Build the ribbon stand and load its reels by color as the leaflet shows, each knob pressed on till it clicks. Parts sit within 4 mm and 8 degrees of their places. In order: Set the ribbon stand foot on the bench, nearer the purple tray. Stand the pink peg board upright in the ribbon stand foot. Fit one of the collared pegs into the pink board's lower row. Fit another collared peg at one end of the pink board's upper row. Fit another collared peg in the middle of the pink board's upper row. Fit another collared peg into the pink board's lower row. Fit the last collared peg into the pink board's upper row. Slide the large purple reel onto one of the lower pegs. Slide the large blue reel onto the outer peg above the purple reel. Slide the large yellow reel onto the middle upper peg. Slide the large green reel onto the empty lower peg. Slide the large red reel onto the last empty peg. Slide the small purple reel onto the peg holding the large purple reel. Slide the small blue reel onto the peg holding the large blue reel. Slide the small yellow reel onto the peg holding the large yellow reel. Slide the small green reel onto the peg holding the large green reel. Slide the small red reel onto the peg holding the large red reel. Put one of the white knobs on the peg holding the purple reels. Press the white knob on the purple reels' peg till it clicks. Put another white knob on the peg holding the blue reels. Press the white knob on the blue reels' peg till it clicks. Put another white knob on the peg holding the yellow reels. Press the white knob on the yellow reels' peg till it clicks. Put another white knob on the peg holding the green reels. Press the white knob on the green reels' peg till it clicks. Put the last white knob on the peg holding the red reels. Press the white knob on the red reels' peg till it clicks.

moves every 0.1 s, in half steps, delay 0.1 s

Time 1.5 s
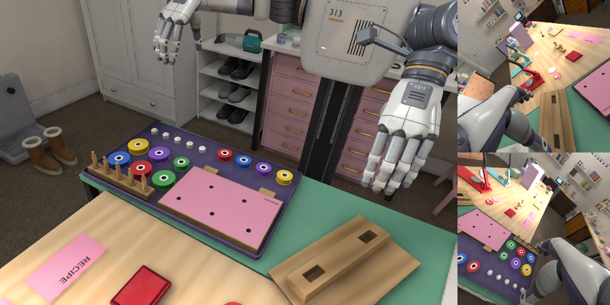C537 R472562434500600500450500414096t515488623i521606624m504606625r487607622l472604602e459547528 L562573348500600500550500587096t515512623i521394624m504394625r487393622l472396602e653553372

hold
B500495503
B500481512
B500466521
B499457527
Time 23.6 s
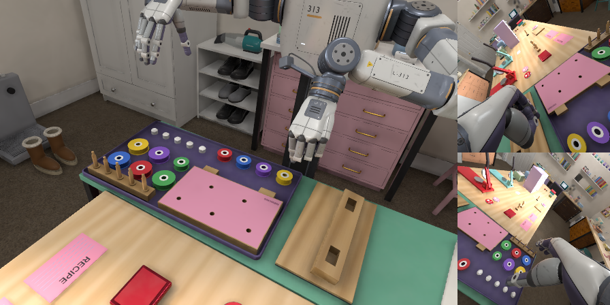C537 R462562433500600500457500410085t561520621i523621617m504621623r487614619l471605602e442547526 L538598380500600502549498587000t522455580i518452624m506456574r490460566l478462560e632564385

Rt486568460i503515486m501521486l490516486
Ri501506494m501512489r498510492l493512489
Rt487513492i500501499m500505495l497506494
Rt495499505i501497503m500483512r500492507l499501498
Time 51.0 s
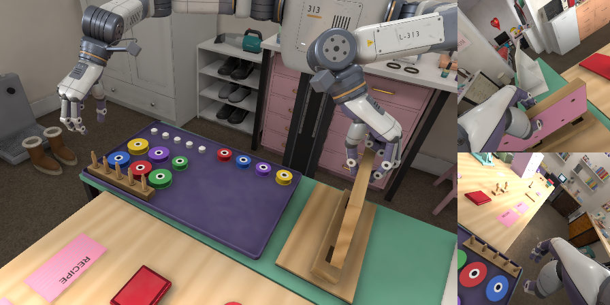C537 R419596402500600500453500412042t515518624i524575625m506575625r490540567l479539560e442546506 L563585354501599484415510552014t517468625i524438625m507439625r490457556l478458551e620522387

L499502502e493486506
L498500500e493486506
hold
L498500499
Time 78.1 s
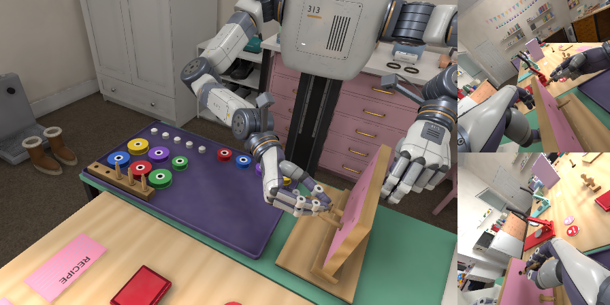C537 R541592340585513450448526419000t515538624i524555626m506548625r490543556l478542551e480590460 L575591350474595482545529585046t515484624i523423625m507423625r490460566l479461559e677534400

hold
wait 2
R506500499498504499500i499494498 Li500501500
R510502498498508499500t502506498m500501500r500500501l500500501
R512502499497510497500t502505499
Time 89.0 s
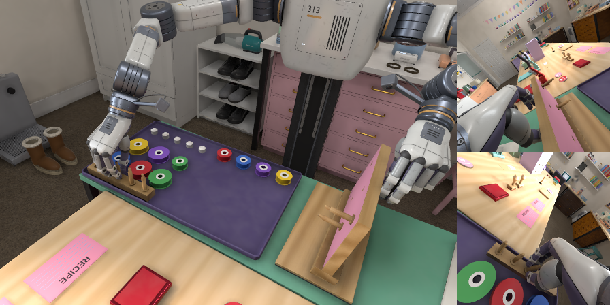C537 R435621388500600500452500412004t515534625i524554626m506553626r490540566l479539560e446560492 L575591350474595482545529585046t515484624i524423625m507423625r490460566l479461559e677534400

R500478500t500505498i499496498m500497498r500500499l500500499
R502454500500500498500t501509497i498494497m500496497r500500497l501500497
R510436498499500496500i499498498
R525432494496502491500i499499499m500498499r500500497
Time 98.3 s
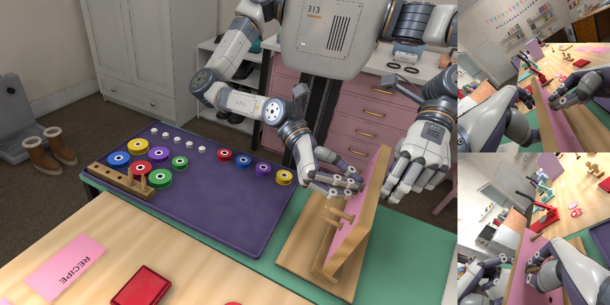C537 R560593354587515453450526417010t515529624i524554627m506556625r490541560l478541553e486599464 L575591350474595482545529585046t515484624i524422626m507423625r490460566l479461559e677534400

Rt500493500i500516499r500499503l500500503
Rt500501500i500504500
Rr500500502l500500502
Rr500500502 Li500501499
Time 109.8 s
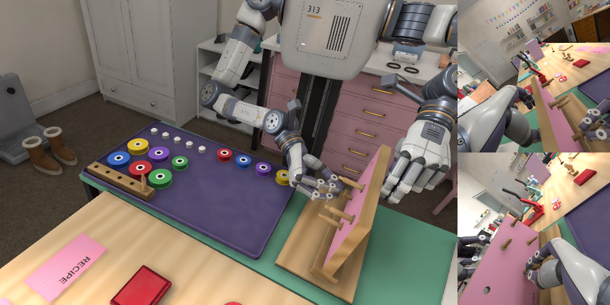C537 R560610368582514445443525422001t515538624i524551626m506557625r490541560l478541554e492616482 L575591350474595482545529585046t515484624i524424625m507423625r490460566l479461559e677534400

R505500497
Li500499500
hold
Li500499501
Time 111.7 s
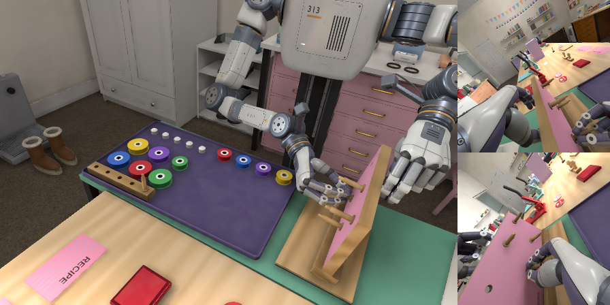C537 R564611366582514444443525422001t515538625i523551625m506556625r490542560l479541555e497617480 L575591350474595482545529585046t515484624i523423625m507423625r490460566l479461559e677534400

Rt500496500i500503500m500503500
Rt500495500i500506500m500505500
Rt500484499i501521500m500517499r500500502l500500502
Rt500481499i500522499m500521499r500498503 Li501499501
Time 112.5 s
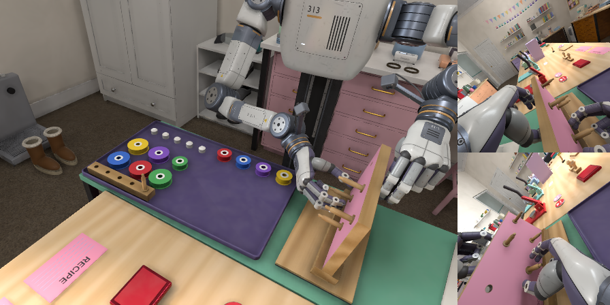C537 R564611366582514444443525422046t515516624i524577625m506577625r490540565l479540558e497617480 L575591350474595482545529585046t515484624i524422626m507423625r490460566l479461559e677534400

Rr500500501l500499501 Li500501500
R497500503r500500501
R480496513e476492510
R458494524l500499501
R435490531501498506500
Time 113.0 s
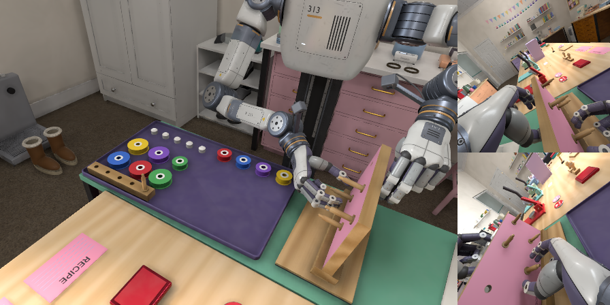C537 R562610368582514444443525422045t515517624i524577625m506577625r490540566l478540559e495616481 L575591350474595482545529585046t515484624i524423626m507423625r490460566l479461559e677534400

R419488533505496511500
R409486523509496521500e396436510
R404488512513494528500e393414498
R402486504516492533500l501500500e402402492
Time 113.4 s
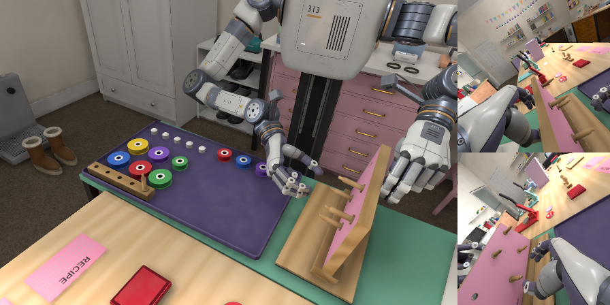C537 R545608373581525447442522422045t515517624i524577625m506577625r490540566l478539560e478609486 L575591350474595482545529585046t515484624i524423626m507423625r490460566l479461559e677534400

R404486504516490535500e416400493 Li500500499
R409486505517490537500e429404496
R406488503517492537500e442410499
R408488503516492535500e453418501
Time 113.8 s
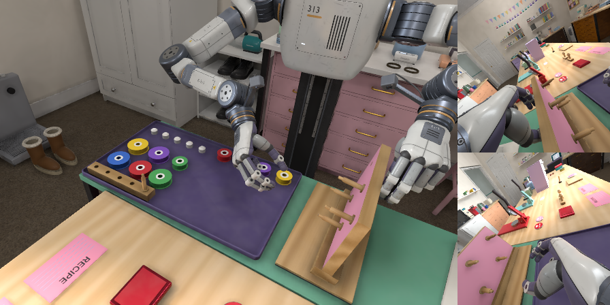C537 R525606375574551456442516420045t515517624i524577625m506577625r490540566l479539560e460589485 L575591350474595482545529585046t515484624i524423625m507423625r490460566l479461559e677534400

R406488503516492535500e462424503
R406488503517492537500e470432503
R408488503517492537500e478440501
R410490502516492535500e484448500 Li500499500
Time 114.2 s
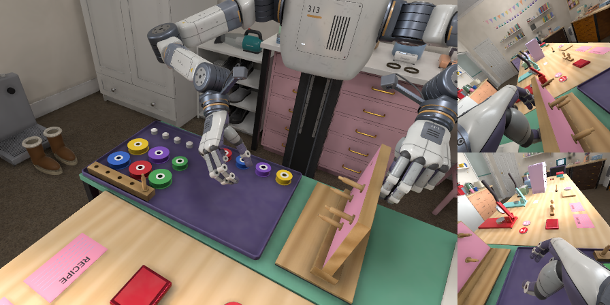C537 R505605376560573467443511419045t515517624i524577625m506577625r490540566l479539560e452573486 L575591350474595482545529585046t515484624i524423625m507423625r490460566l479461559e677534400

R408490503516492535500e487450497 Li500499501
R410490502516492535500
R410490502515492538500
R410490502515492538500
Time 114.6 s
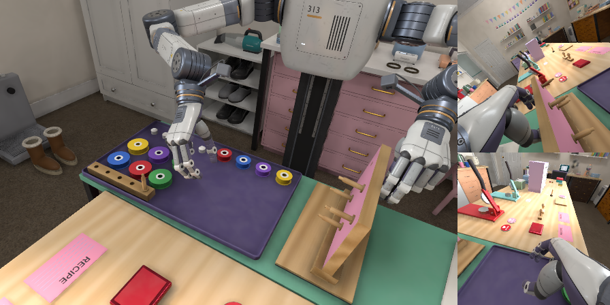C537 R486604377541589479445506416045t515517624i524577625m506577625r490540566l479539560e449563486 L575591350474595482545529585046t515484624i524422626m507423625r490460566l479461559e677534400

R410492502517492537500
R410492502516492535500 Li500501500
R412494502516492535500
R417506503514492534500
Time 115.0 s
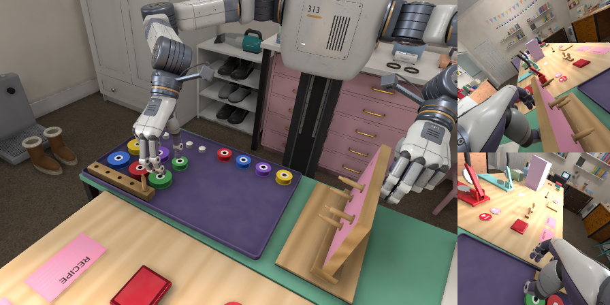C537 R466602378518598492450502414045t515517624i524577625m506577625r490540566l479539560e448558484 L575591350474595482545529585046t515484624i524422626m507423625r490460566l479461559e677534400

R429520502513494530500e502484491
R453532503509496521500e503496493
R478532501
R494524501
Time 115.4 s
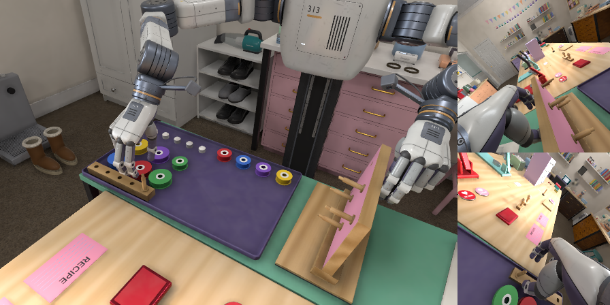C537 R453607378500600500453500412045t515517624i524577625m506577625r490540566l479539560e449555482 L575591350474595482545529585046t515484624i524423626m507423625r490460566l479461559e677534400

hold
hold
R500500500
Li500501499
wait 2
R502516500t500505500i500496500m500495500
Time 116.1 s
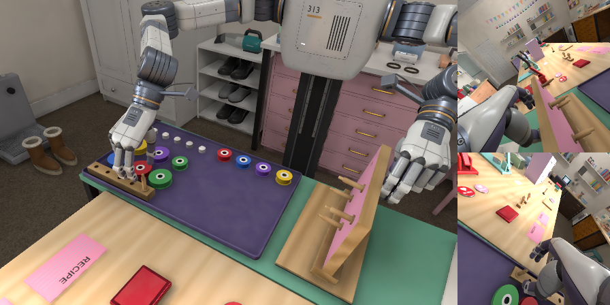C537 R452609378500600500453500412045t515517624i524577625m506577625r490540566l479539560e449556482 L575591350474595482545529585046t515484624i523424625m507423625r490460566l479461559e677534400

R502530500 Li501499500
R502538501i500496500m500495500
R500534500t500504500i500496500m500495500
R500530500i500496500m500495500 Li500499501
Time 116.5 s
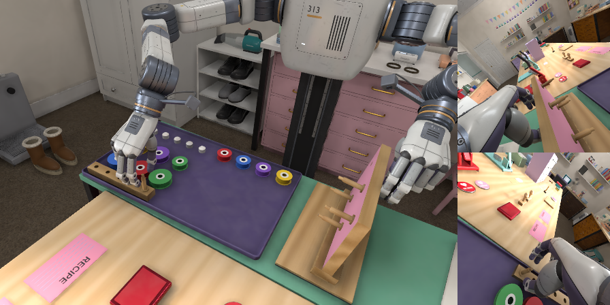C537 R453615378500600500453500412036t515521624i524573625m506572625r490540566l479539560e449559482 L575591350474595482545529585046t515484624i524423625m507423625r490460566l479461559e677534400

R500528500t500503500i500496500m500495500
R500524500t500504500i500496500m500495500
R500520500t500504500i500496500m500495500
R500512502t500504500i500496500m500495500
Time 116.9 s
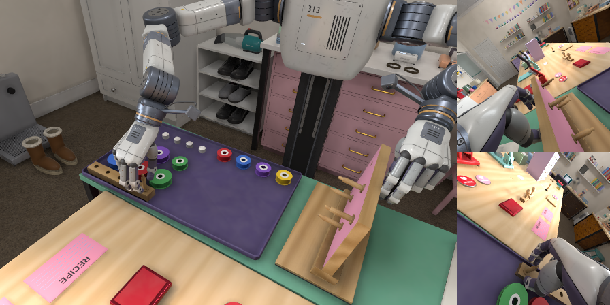C537 R453620378500600500453500412027t515525624i524568625m506566625r490540566l479539560e450561482 L575591350474595482545529585046t515484624i524422626m507423625r490460566l479461559e677534400

Rt500504500i500496500m500495500
R500500500t500504500i500496500m500495500
Rt500504500i500496500m500495500
Rt500504500i500496500m500495500
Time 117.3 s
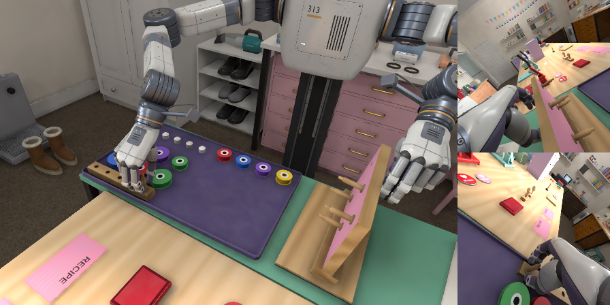C537 R453621379500600500453500412016t515530624i524563625m506560625r490540566l479539560e450562482 L575591350474595482545529585046t515484624i524422626m507423625r490460566l479461559e677534400

Rt500504500i500496500m500495500
Rt500504500i500496500m500495500 Li500501499
R500496500t500504500i500496500m500495500
R500478500t499504500i500496500
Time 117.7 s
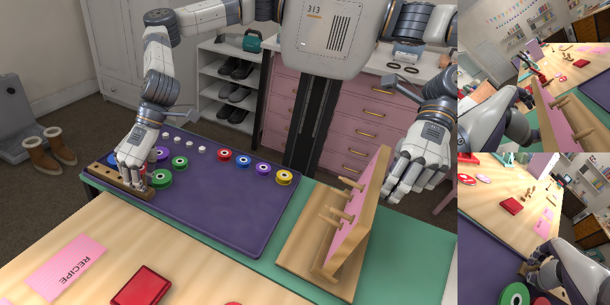C537 R453621379500600500453500412007t516534624i524558625m506554626r490540566l479539560e450562482 L575591350474595482545529585046t515484624i524423625m507423625r490460566l479461559e677534400

R500454500500502500500t499505500i500496500
R511436502499502496500t499500500i500495500e493468504
R525432502496502491500t501504499i499499500m500498499
R550444505492504481500t502508497i499497498m499496498r500501498l500500498 Li500499501
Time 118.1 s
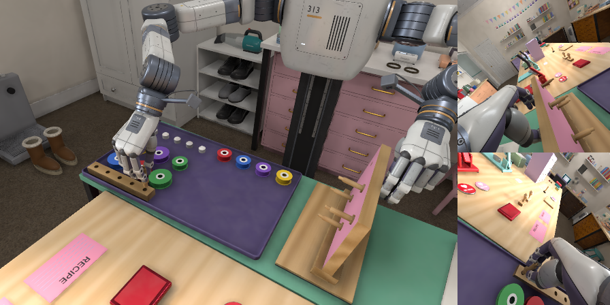C537 R454611379502600499452500412002t514536625i524555626m506551626r490540566l479539560e449559483 L575591350474595482545529585046t515484624i524424625m507423625r490460566l479461559e677534400

R572464508489506470500i499498498r500500497
R584476509487506464500t501507498i499496498m500497499l501500497
R588482508486506464500t501505499i499495499r500500497
R588484508486506464500t501504500r500500497l501500497
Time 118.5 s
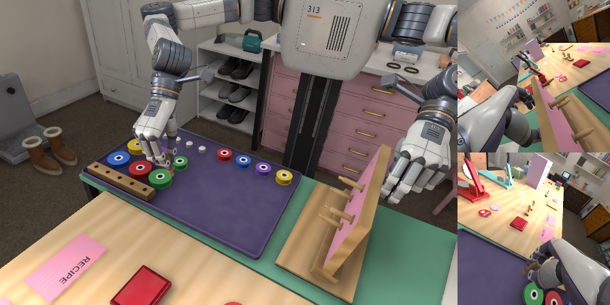C537 R470603380522597490449503414000t515539624i524557625m506548624r490540563l479539557e448558486 L575591350474595482545529585046t515484624i524423626m507423625r490460566l479461559e677534400

R590484508485506462500t501505499i499494498m500498499r500500497e497516515
R588484506485506462500r500501497e499516513
R590484508485506462500l500501499e500518510
R588484508486506464500t502506498l500501499
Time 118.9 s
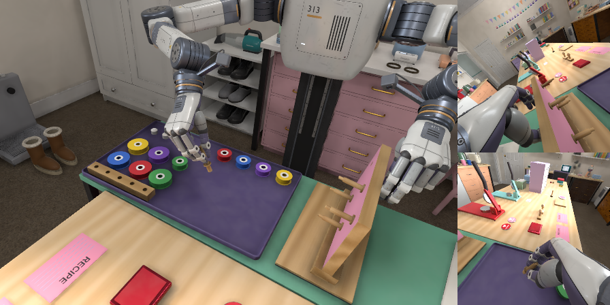C537 R489600381545586479446507416000t515538625i524556625m506547624r491540560l479539555e447561489 L575591350474595482545529585046t515484624i524423626m507423625r490460566l479461559e677534400

R591486510486506464500
R593486509486506464500
R592486507487506462500
R590486508485506462500
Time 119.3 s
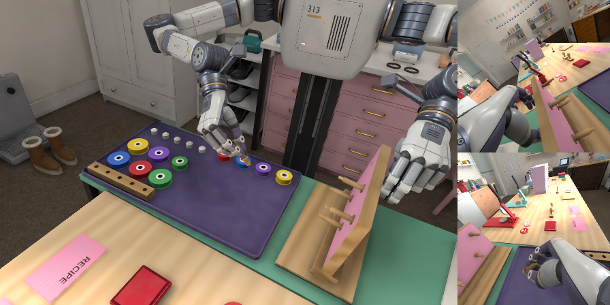C537 R509596382564570468445513418000t515538624i524556625m506547624r491541559l479540554e448567490 L575591350474595482545529585046t515484624i524423626m507423625r490460566l479461559e677534400

R592488507485506462500
R592488507486506464500r499501499l500501499e526556490 Li501500499
R594486507486508464500e532564488
R594486509486508464500
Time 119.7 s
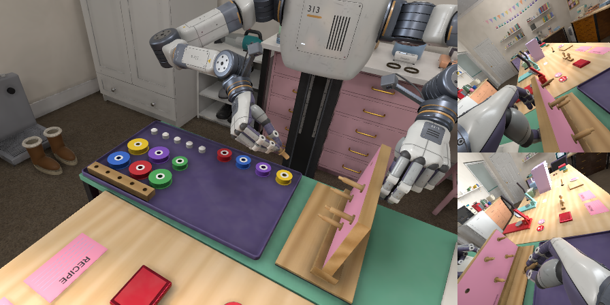C537 R529592384578547459445519418000t515538624i524556625m506547624r490541559l479540553e453578488 L575591350474595482545529585046t515484624i524423625m507423625r490460566l479461559e677534400

R594488507486506464500
R593492503486506464500
R592498497486506468500
R585508486491504479500e581570477
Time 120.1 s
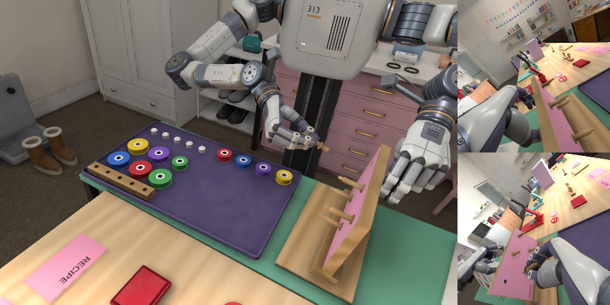C537 R548589384585522451447525419000t515538624i524556625m506547624r490542558l479541553e464595485 L575591350474595482545529585046t515484624i524423625m507423625r490460566l479461559e677534400

R575516476495502489500e571548469 Li500500501
R556516475e553528471
R539516481e538518479
R518510490e520508489 Li499500500
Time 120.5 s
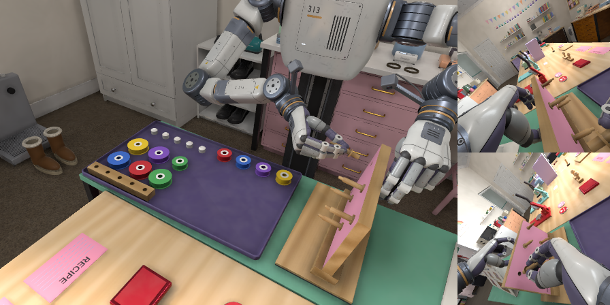C537 R562591380585514450448526419000t515538624i524556625m506547624r490542558l479541553e479606480 L575591350474595482545529585046t515484624i524423626m507423625r490460566l479461559e677534400

R505504497e507504496
hold
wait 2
Li501500500
hold
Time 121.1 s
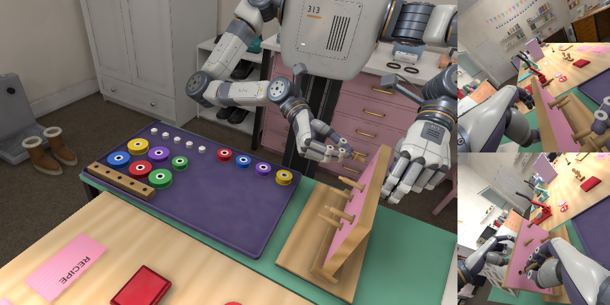C537 R564592379585514450448526419000t515538624i524556625m506547624r490542558l479541553e482608479 L575591350474595482545529585046t515484624i523423626m507423625r490460566l479461559e677534400

hold
R502502500497504495500t502505499i498496499
R506504499493506489500t502504499m499500500r500500501l500500501
R508504500491508488500
R508502500491508490500m500500501
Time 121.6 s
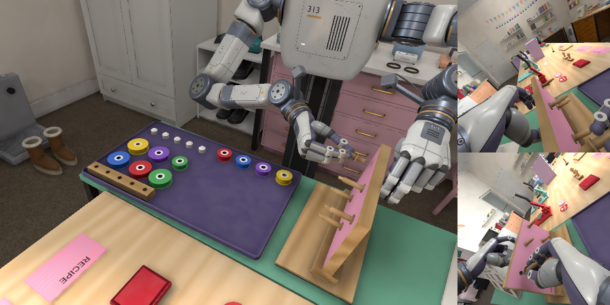C537 R565592379584509447447526419000t516538625i524557626m506547624r490542559l478541553e484610480 L575591350474595482545529585046t515484624i524423626m507423625r490460566l479461559e677534400

R508504498t501503499r500500501l501499501
R507502496t501504499m501500500
R505502497
R503502497
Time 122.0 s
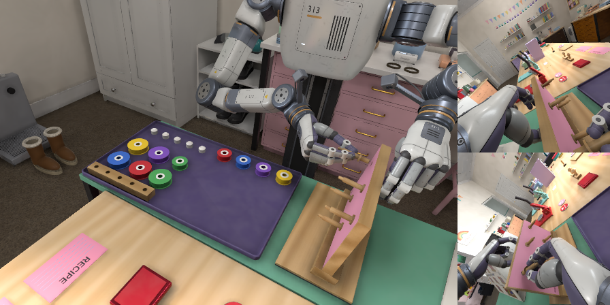C537 R566593378583504444445525420000t516537625i523556626m506547624r490542560l479540555e489615483 L575591350474595482545529585046t515484624i524423626m507423625r490460566l479461559e677534400

hold
R502500500
hold
hold
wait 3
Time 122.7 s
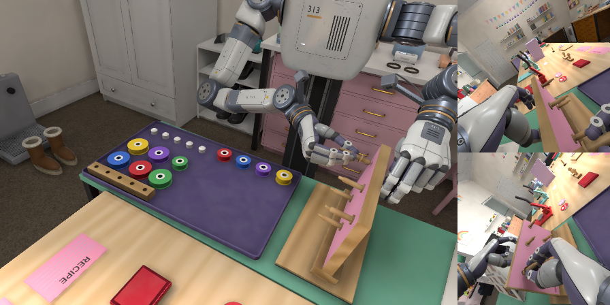C537 R567593378583504444445525420000t516537625i523556626m506547624r490542560l479540555e490615482 L575591350474595482545529585046t515484624i524423626m507423625r490460566l479461559e677534400

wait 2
R500500500500500498500
R500500500497502497500
R501500498e505502503
R501500498498502499500
hold
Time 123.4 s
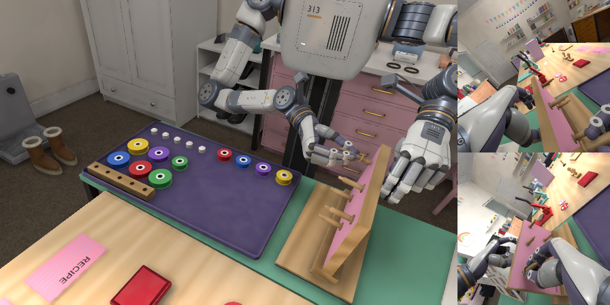C537 R567593378582502444445525420000t516537625i523556626m506547624r490542560l479540555e491616483 L575591350474595482545529585046t515484624i524423626m507423625r490460566l479461559e677534400

Li500501499
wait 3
Li500499500
hold
Li500499501
hold
hold
R502502500
hold
R504502501501500498500
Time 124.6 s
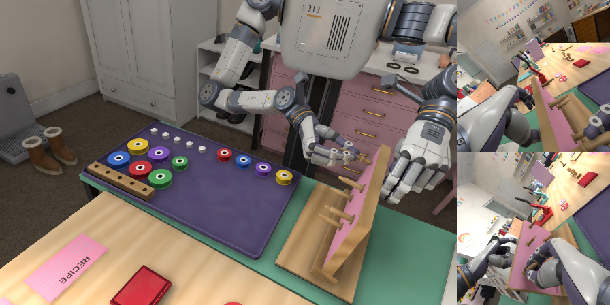C537 R567593377582502443445525421000t516537625i523556626m506547624r490542560l479540555e492616483 L575591350474595482545529585046t515484624i524423626m507423625r490460566l479461559e677534400

R504500499
R503500497500500500500
R503500497
R505502497
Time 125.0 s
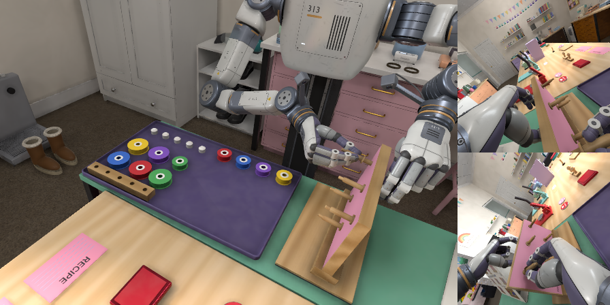C537 R568593377582501443445526421000t516537625i523556626m506547624r490542560l479540555e492616483 L575591350474595482545529585046t515484624i524423626m507423625r490460566l479461559e677534400

R505502497
hold
hold
hold
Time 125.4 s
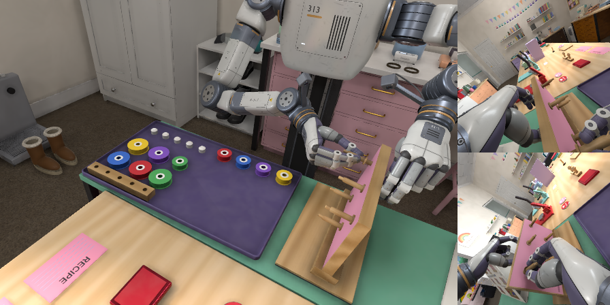C537 R569593377582502443445526421000t516537625i523556626m506547624r490542560l479540555e493616482 L575591350474595482545529585046t515484624i524423626m507423625r490460566l479461559e677534400

R504500499
R509502496
R513502493
R511502493i500497499 Li501500500
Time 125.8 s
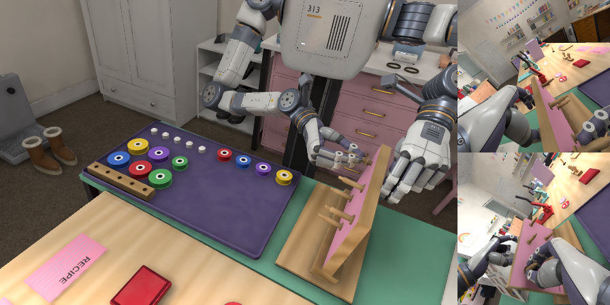C537 R570594376582502443445526421000t516537625i523556626m506547624r490542560l479540555e494616482 L575591350474595482545529585046t515484624i524423626m507423625r490460566l479461559e677534400

R511502493
R509502494
hold
hold
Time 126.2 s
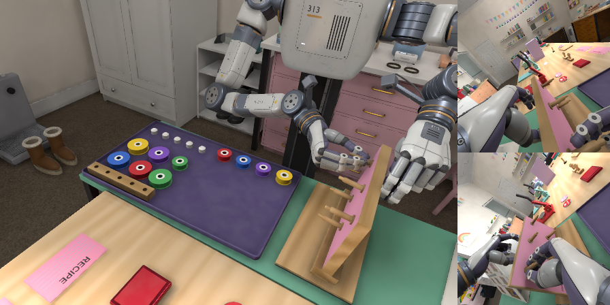C537 R572594375582502443445526421000t516537625i524556626m506547624r490542560l479540555e497617481 L575591350474595482545529585046t515484624i524423626m507423625r490460566l479461559e677534400

R502500500
hold
Rt500503499
Rt500501500i500499500
Rt500499500i500501500m500501500
Rt500497500i500503500m500504500 Li500500499
Rt500495500i500505500m500506500
Rt500484500i501513499m501524501r500500502l500500502
Rt500474500i500525499m500532501r500499504
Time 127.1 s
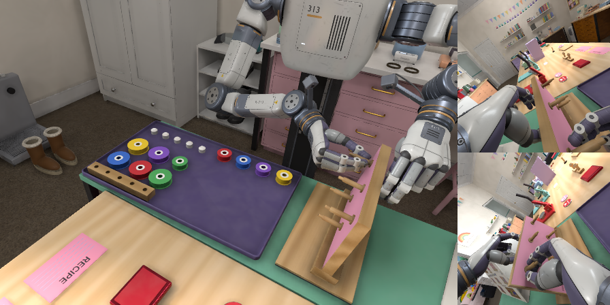C537 R572594375582502443445526421007t516534625i524560626m506552624r490542560l479540555e497617481 L575591350474595482545529585046t515484624i524423625m507423625r490460566l479461559e677534400

Rt500467499i499527500m500534501r500499505
Rt499477499i499523500m499525500r500499503l500500502 Li500500501
Rr500500502
Rl500500502
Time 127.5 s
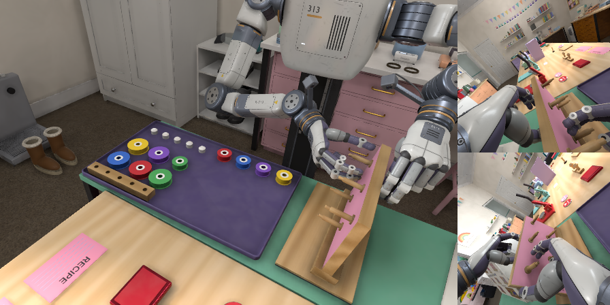C537 R572594375582502443445526421073t515502624i524590626m506590625r490540565l478540557e497617481 L575591350474595482545529585046t515484624i524423625m507423625r490460566l479461559e677534400

Rr500500501
R497500503
R478496513l501499501
R458494524e454490521
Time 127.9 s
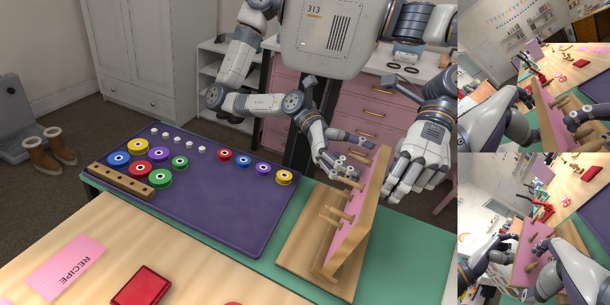C537 R572594375582502443445526421078t515500624i524593626m506593625r490540566l478540559e497617481 L575591350474595482545529585046t515484624i524423626m507423625r490460566l479461559e677534400

R436492533503500503500
R423494539508500508500
R414498536514502515500
R409502533520504522500e406440522
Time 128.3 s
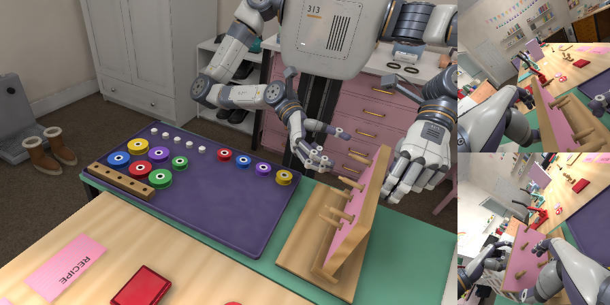C537 R558593382582507443443527422078t515500624i524593626m506593625r490540566l479539559e484613486 L575591350474595482545529585046t515484624i524423626m507423625r490460566l479461559e677534400

R408506530525504527500e407428515
R406508530526504531500e415424516
R408508530526504531500e426426519
R408508530525504529500e436428523
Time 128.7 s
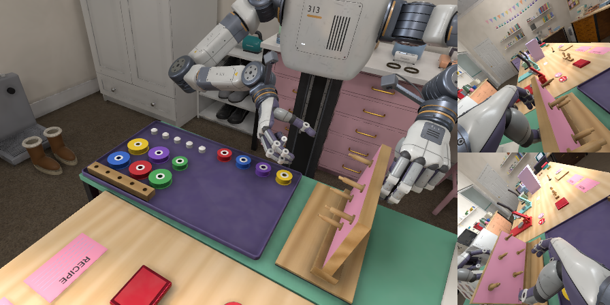C537 R539595389576532443435527429078t515500624i524593626m506593625r490540566l479539559e466600491 L575591350474595482545529585046t515484624i524423626m507423625r490460566l479461559e677534400

R408508528527504529500e443430521 Li500499500
R410508527527504529500e454434521
R410508527528504531500e462440521
R410508527526504531500e468444520
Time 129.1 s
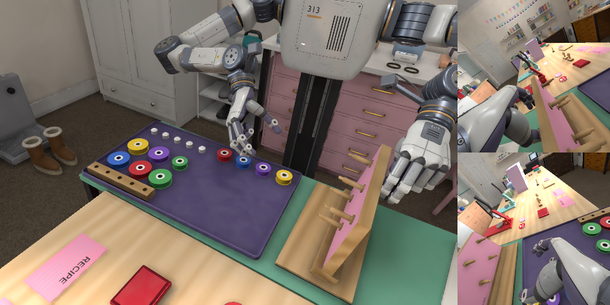C537 R519598395565557450428526436078t515500624i524593626m506593625r490540566l479539559e454586496 L575591350474595482545529585046t515484624i523423626m507423625r490460566l479461559e677534400

R412510527525506529500e472450519
R411510525525506529500
R409510525527504529500
R410510527527504529500 Li501501499
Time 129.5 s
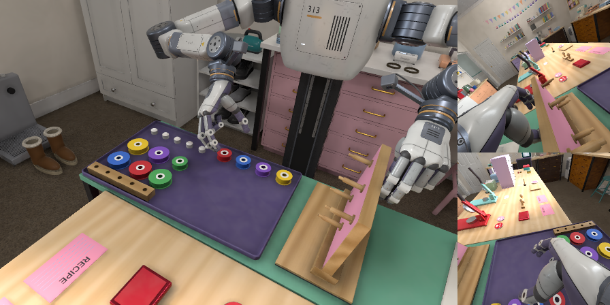C537 R500601401549577460420521443078t515500624i524593626m506593625r490540566l479539559e448576500 L575591350474595482545529585046t515484624i523422626m507423625r490460566l479461559e677534400

R412510527527504529500
R412510527526506531500 Li501500500
R411510525526506531500
R411512525526504531500e493472504
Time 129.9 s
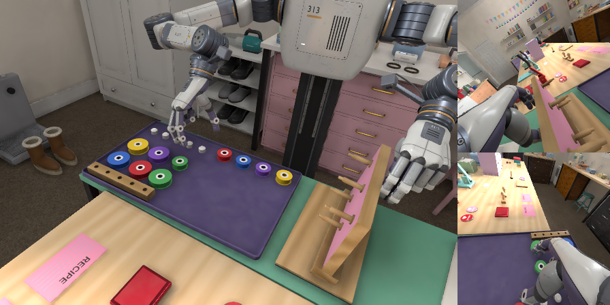C537 R480603407530592475415514449078t515500624i524593626m506593625r490540566l479539559e446569503 L575591350474595482545529585046t515484624i524423625m507423625r490460566l479461559e677534400

R411514525527504529500
R411514525525506529500
R420526525525506527500 Li499500500
R433538520520504524500
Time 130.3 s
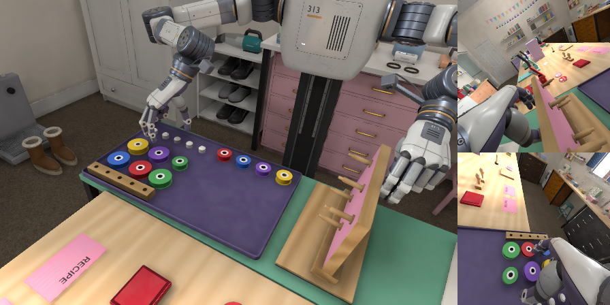C537 R461606413510599492411505454078t515500624i524593626m506593625r490540566l479539559e444565504 L575591350474595482545529585046t515484624i524423625m507423625r490460566l479461559e677534400

R458542512514502515500
R481538505
R496524501
hold
